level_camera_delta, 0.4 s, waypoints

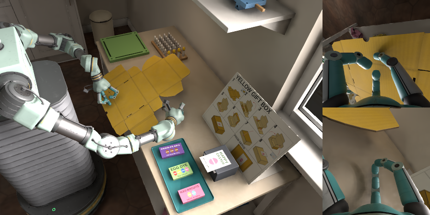R 122 992 903, 37 27 89, 93 -8 -36, 67, tips 0 -112 126, 6 0 143, -6 0 143. L -273 1045 970, 33 88 -33, -59 47 66, 9, tips 0 1 147, 16 -9 108, -16 -10 108. Base. Camera 1036, 1 74 67, 100 -2 0

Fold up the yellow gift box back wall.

R483502534500497500485t500501500i494500497m506500497 L501479501497465494501t500501501i500500500m500500500 B500500500
